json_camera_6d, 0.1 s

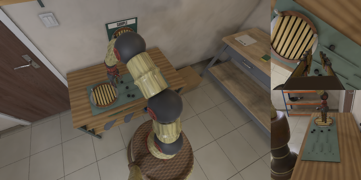R -179 -56 1007, -2 50 87, 55 -72 42, 30. Camera 938, 0 -51 -86
{"arm": {"position": [-0.179, -0.056, 1.007], "rotation": [-0.837, -0.481, 0.260, 0.546, -0.722, 0.424], "gripper": 0.030}}

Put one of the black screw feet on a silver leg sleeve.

{"arm": {"position": [-0.135, -0.030, 0.993], "rotation": [-0.905, -0.371, 0.208, 0.425, -0.781, 0.457], "gripper": 0.039}}
